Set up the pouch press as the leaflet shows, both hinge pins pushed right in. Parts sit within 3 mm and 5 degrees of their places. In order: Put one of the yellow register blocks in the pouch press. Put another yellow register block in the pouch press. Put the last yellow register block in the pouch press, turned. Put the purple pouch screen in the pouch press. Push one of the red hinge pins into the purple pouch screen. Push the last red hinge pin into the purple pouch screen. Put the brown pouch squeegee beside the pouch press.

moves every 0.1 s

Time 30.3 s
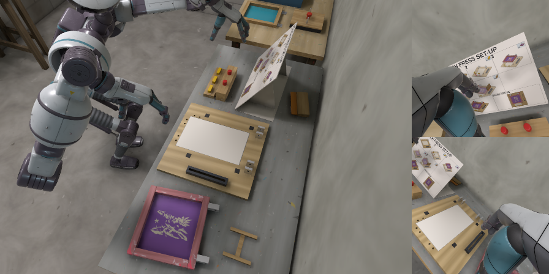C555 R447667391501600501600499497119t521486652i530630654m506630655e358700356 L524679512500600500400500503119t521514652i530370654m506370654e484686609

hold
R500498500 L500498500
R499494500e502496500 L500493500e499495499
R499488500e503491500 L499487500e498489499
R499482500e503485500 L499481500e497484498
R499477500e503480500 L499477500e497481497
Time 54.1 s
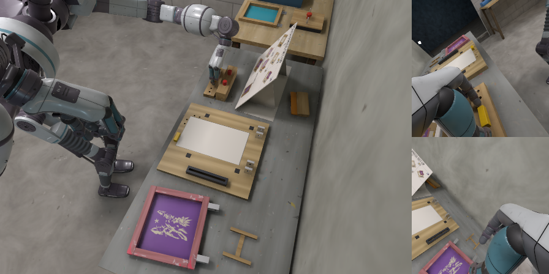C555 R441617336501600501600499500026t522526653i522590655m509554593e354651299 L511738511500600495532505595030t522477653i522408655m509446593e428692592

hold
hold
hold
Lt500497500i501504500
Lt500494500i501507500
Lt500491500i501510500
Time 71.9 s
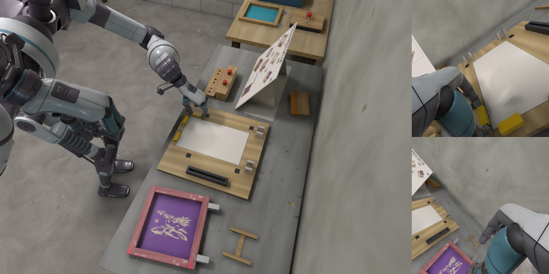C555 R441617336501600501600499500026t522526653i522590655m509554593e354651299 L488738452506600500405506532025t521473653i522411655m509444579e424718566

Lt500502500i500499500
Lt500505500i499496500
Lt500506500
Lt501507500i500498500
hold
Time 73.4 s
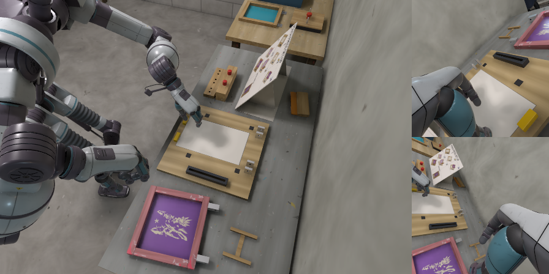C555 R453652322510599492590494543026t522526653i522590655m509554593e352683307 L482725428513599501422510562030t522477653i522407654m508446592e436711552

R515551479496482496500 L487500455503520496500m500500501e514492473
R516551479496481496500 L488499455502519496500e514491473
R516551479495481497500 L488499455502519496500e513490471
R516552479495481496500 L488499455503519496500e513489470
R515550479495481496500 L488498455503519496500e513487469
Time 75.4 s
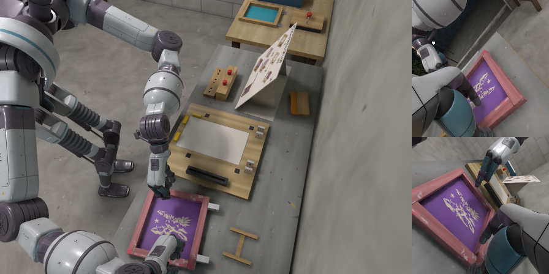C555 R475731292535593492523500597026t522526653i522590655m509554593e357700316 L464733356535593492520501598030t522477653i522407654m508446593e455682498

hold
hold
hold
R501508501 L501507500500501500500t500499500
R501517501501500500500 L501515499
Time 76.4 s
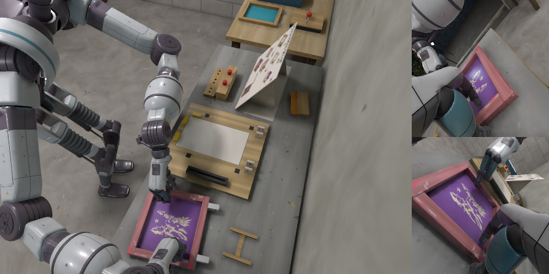C555 R476740293535594493523499597026t522526653i522590655m509554593e358703318 L464741355535593492521501598026t522474653i522409654m508446593e453686498

R500504499 L501503500t500498500i500503500m500500499
Lt499503501i499499501m500500501
R500501500 Lt500501500
L499500500i500499500
hold
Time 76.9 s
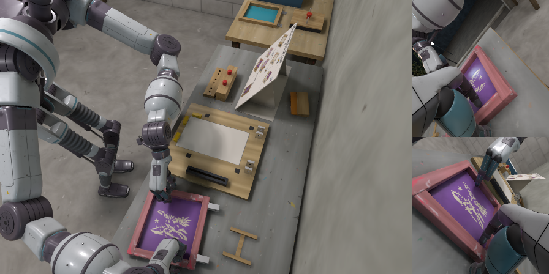C555 R476741292535593493523499597026t522526653i522590655m509554593e358703319 L464742355535593492521501598026t521474653i522410655m508446593e453687498

hold
Rt500503500i500497500 Lt500496500i500504500
Rt500506500i501493500 Lt500492500i501508500
Rt500509500i501490500 Lt500490500i501510500
Rt500511500i501490500 Lt500489500i501511500
Rt500510500i501490500 Lt500489500i501511500
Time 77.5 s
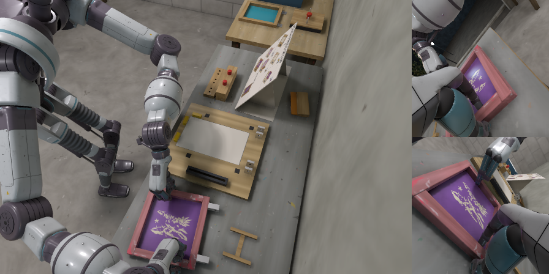C555 R476741292535593493523499597012t522535653i523581655m509554593e358703319 L464742355535593492521501598011t522464653i523420655m508446593e453687498

Rt500509500 Lt500500499i500501499
Rt500502499i500496499 Lt501492497i502508497m500500498
Rt501511496i502488496m500500497 Lt502482494i503517494m500501496
Rt502520493i504479492m500499496 Lt502477492i503521492
Rt502523492i504477491m500499496 Lm500500496
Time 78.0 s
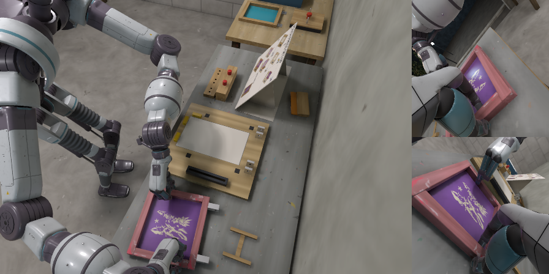C555 R476741292535593493523499597008t522537653i524577655m509554591e358703319 L464742355535593492521501598007t522462653i524423654m509446590e453687498

Rt502524492i504476491m500500496 Lt502477493i504522493m500500496
Ri504477492m500500496 Lm500500496
Rm500500496 Lm500500496
Rm500500496 L500500500i503522492m500500496
R499496500 L500496500
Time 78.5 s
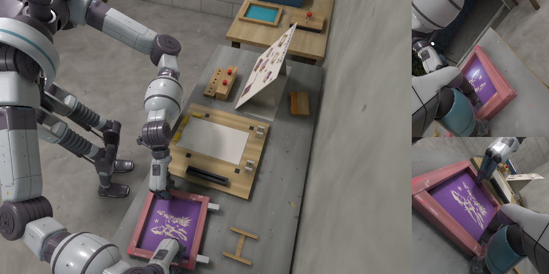C555 R476741292535593493523499597007t522538653i525577655m509554584e358703319 L464742355535593492521501598007t522462653i524423654m509446583e453687498

R500489501m500500496 L501488500m500500496
R500478501 L501477500
R500468501 L500468500
R502463506m500501498 L502463505500501500500m500498499e510478504
R507463515500500501500 L507462514
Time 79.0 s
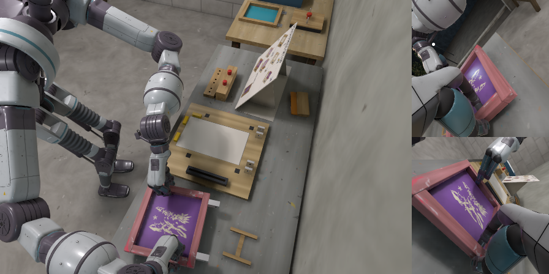C555 R476730293535593493523499597008t523537653i525577655m509554580e358700316 L464731356535593492521501598008t522462653i524423654m509445579e456681499

R513471527500501501500 L516470526500501500500
R519484538 L522483538
R522495545500502500500 L528494546500502500500
R523499547 L529498548500502500500
R523498547500502499500 L528498547500503501500e505493545
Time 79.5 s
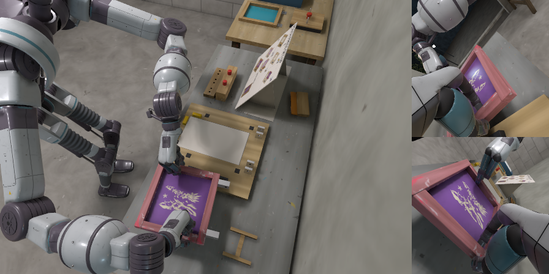C555 R485722311534594492526499597008t523537653i525576655m509555579e362701318 L475723374536593490524501597008t522462653i524423654m509444579e460677517

R522499547e515513512 L527499547
R522498547500502500500e517513512 L528498547501502500500
R522499548500502500500 L528499547501502500500
R523499547 L528499547
R523499547500501499500 L528499547500501501500
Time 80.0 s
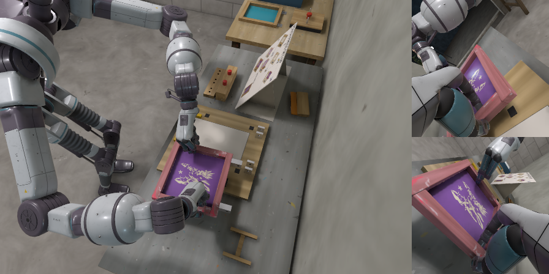C555 R497722334533594490529500596008t523537653i525576655m509555579e371707323 L489722398535593490527500596008t522463653i524423654m509444579e460674538

R523498547500502499500 L528500547500501501500
R522499548 L528500548500502501500e493495537
R522499547500502500500 L528499548500502500500e493493535
R523498547 L528498547500502499500e492494534
R523499547500502500500 L528499547500502500500e491498532
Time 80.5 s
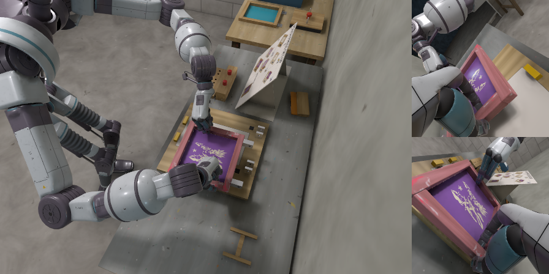C555 R509722358533594489532500595008t523537653i525576655m509555579e383711331 L503722422534593489530501595008t522463653i524423654m509444579e456672557

R523499547501502499500 L528498547500502500500e491498529
R522499547501502499500 L529499547500502500500e491498527
R522499546 L527500546500502500500e491499524
R517504537500501500500 L522505537e492501518
R510512521 L513512521
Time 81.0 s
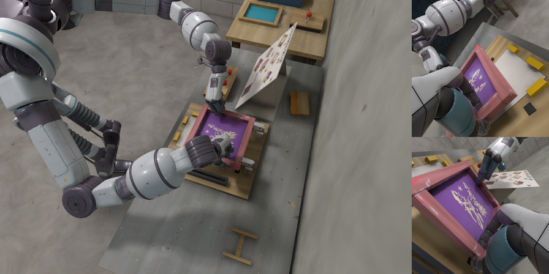C555 R520722380533594489535499594008t523537653i525576655m509555579e396715341 L516723445534593487533501594008t521462653i524423654m509444579e452672570

R503516507 L504516506
R500512500 L500511499
L500504499
R499500501t503524492m500501500
hold
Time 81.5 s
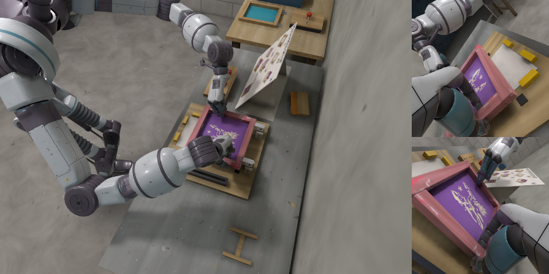C555 R521727382533594489536499593008t523537653i525576655m509555579e396717343 L517727446534593488533501594008t521462653i524423654m509444579e451674570

R500500501
hold
hold
R501499499499499499500 L499499498500500499500
L499499498500499499500
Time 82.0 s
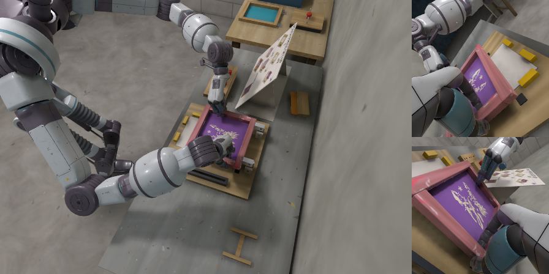C555 R521727382533594488535499594009t523537653i525576655m509556579e396717343 L517727446534593488533501594008t521462653i524423654m509444579e451674571

R501501500 L499502499
R500505500 L499506499
R500508501 L499508500
R500507501 L499507500
R500506501 L500505500
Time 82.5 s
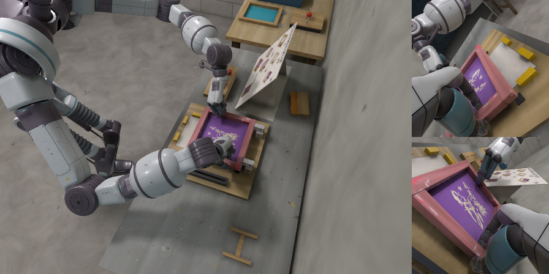C555 R521729382534593488535499594009t523537653i525576655m509556579e395717343 L517730446534593488532500595008t521463653i524423654m509444579e450676571

R499505500 L500504499
L500503499
R499501500
Lt504476492
hold
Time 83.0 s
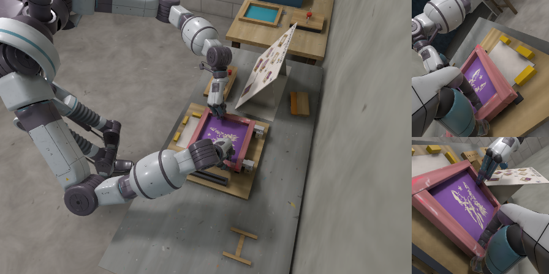C555 R521731382534593488535499594009t523537653i525576655m509556579e394718343 L517732446534593488532500595008t521462653i524423654m509444579e450677570

hold
R500502501 L500503500
R500506501e499504504 L500506500
R500508501 L500508500
R500508501 L500507500
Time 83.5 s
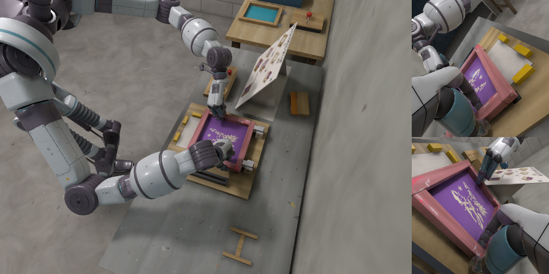C555 R521733382534593488535499594009t523537653i525576655m509556579e394719344 L517734446534593488532500595008t522463653i524423654m509444579e450678570

R500507500 L500507499
R499507500 L499507499
R499504500 L499504499
R499502501 L500502500
hold
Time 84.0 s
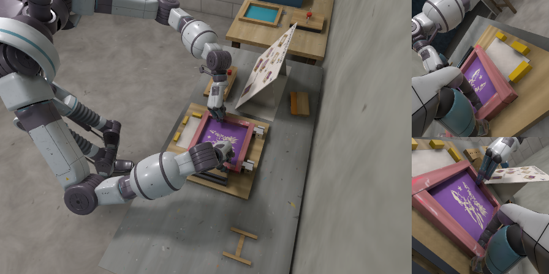C555 R521736382534593488535499594009t523537653i525576655m509556579e393720345 L517737446535593488532500595008t522462653i524423654m509444579e449679570

L500500500
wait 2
R500501501t501513497i501488497 L500501500t502488497i502511497
Rt500501500i500499500 Lt500501500i500501500
Rt500499500i500501500 Li500499500
R500502500
Rt500500499i500501500 Lt501500500i500499500
Ri500502500
Rt501496500i500506500m500500501 Lt500505500i499495500m500500501
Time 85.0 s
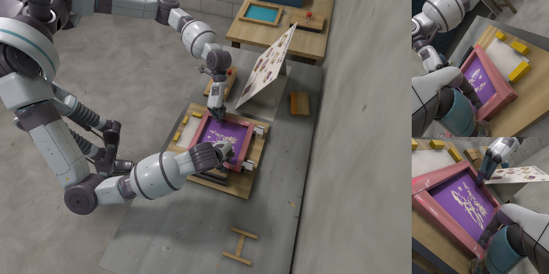C555 R521736382534593488535499594013t523534653i525578655m509556579e393720345 L517737446535593488532500595012t522465653i524421655m509444579e449680570

Rt500494500i499510500m500499506 Lt500507500i499492500m500499504
R500501500t499495500i497511500m500498509 Li499491500m500502508
Rt499498500i497510500m500499509 Lt500502500i499496500m500500507
Rt499501500m500500507 Lm500500507
Ri500499500 Lt500499500i500501500m500502505
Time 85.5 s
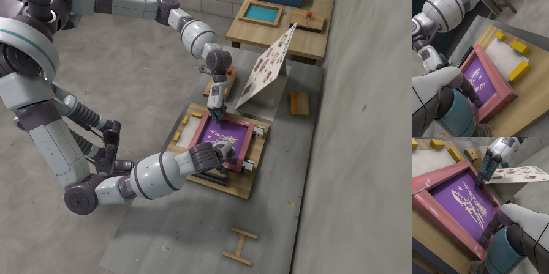C555 R521736382534593488535499594023t522529653i522591655m509554591e393720345 L517737446534593488532500595022t522471653i522412655m509445589e449680570

R500493500i500496500m500500503 L500492500m500501505e502493502
R500480500 L500479500m500500502e504487503
R499467503500501499500 L500467503m500499502e504483506
R499462509499501499500i500499500 L500463509500499500500e502482510
R498468523498503498500 L500465522499496501500e496483520
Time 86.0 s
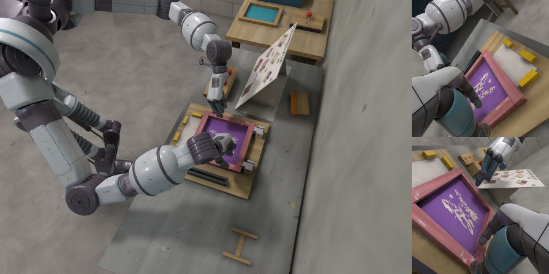C555 R521724384535593487536500593020t522530653i522587655m509554593e396717344 L517724448535593488531500595021t522470653i522413655m509445593e450674572

R498478540498505496500 L501472538499493502500e488486532
R497488554497506496500 L500481551499491503500e481489541
R497492560497506495500 L501484557498489503500e477490544
R498492561497506494500 L501484557498488503500e474490543
R497495560497506495500 L500486556499489503500e473490540
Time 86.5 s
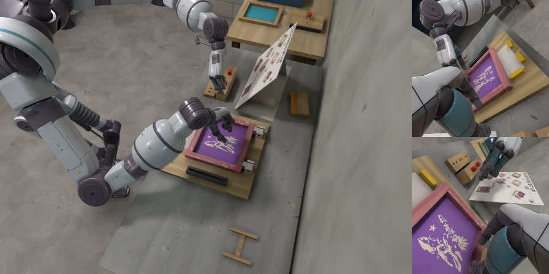C555 R520718411540589479545501589020t522530653i522587655m509554593e401722353 L517715474533594492514504599021t522470653i522413655m509445593e441667591

R497494559497506495500 L500485556499489503500e473489538
R497494559497506495500 L501485557499489503500e472489537
R497494560497506494500 L501486557499489504500e471489535
R498493560496506494500 L501485557499489503500e471488532
R497495560496506495500 L501485556499488503500e470487531
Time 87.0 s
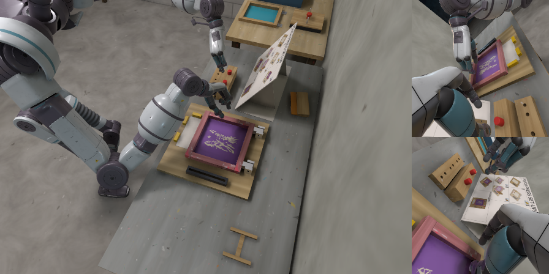C555 R519715441545584469555502583020t522530653i522587655m509554593e410728371 L517707503529596496494506600021t522470653i522413655m509445593e426662610

R497494560497506495500 L501486556499488503500e470488529
R497495560497506495500 L501485556498489503500e470488526
R498494559497506494500 L501485557498489503500e470488524
R498494560497506494500 L501485557499489503500e471487522
R497495560497506495500e525490534 L501486557499488503500e472488520
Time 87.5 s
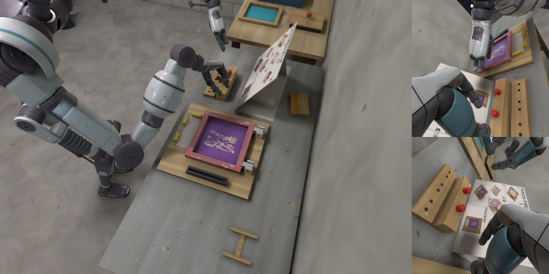C555 R518712471548578459564501577020t522530653i522587655m509554593e418730395 L517700532525597498474508596021t522470653i522413655m509445593e411656623

R497494560496506495500e535476522 L501485557499488503500e473488519
R498494558496506494500e532477527 L501485557499488503500e473488517
R499500555497505495500e519488539 L501486556499489503500e475488515
R500508550498504496500e508497542 L501485556499489503500
R503516534498503497500e501501528 L501485556499489503500
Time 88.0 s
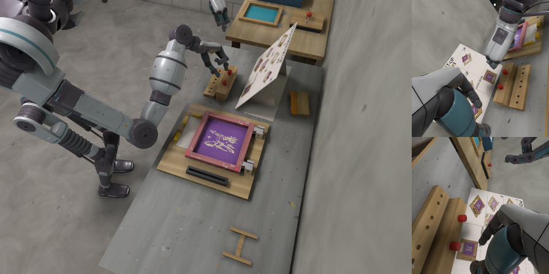C555 R518711497550571450571500570020t522530653i522587655m509554593e430722412 L518692561520598501455509589021t522470653i522413655m509445593e398650631

R505526514e494507508 L501485553499489503500
R505526499500500499500e491508495 L501488545499491502500
R503515495 L501491532500493501500
L500494519500496501500
L500498510
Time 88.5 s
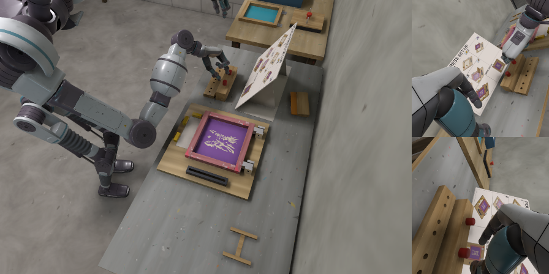C555 R519719498550570449572499570020t522530653i522587655m509554593e428724414 L518687578517599501444509582021t522470653i522413655m509445593e390646635

R500501500 L500500505
hold
hold
hold
L500499500500499500500
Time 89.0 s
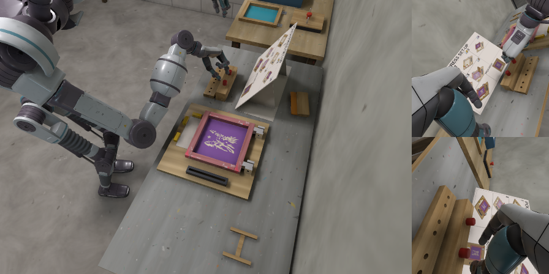C555 R519719498551570449572499570020t522530653i522587655m509554593e428724414 L518687579517599501444509582021t522470653i522413655m509445593e390646635

hold
L500500500
R500501500
R502507499
R504514498
R505518496
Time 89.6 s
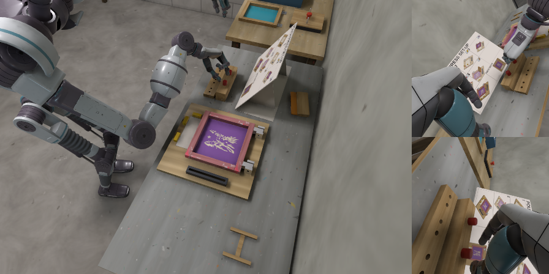C555 R520722498550570449572499570020t522530653i522587655m509554593e427725413 L518687579517599501443509582021t522470653i522413655m509445593e390646635

R504516496500499499500
R504513496
R503510497
R503506498
R501504499
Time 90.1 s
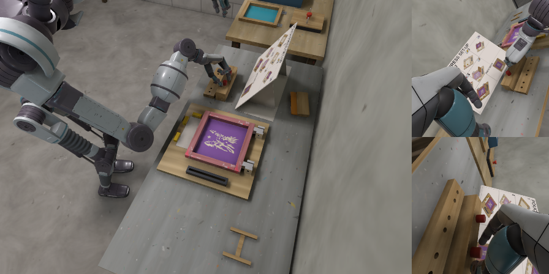C555 R522728496551569450571498570020t522530653i522587655m509554593e425727411 L518687579517599501443509582021t522470653i522413655m509445593e390646635

hold
hold
hold
Rt500501500i500499500
Rt500504500i501495500
Rt500508500i501492500
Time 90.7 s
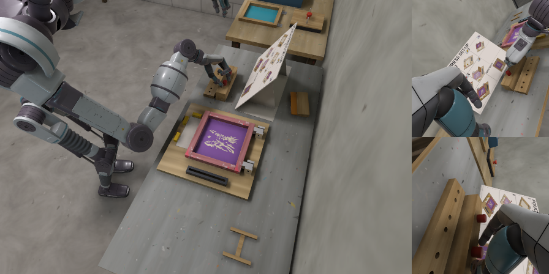C555 R522728496551569450571498570016t522532653i523584655m509554593e425727411 L518687579517599501443509582021t522470653i522413655m509445593e390646635

Rt499510500i501490500
Rt500510500i501490500
Rt500501500i500498500
Rt501508497i501491497m500500497
Rt502516494i503484494m500499496
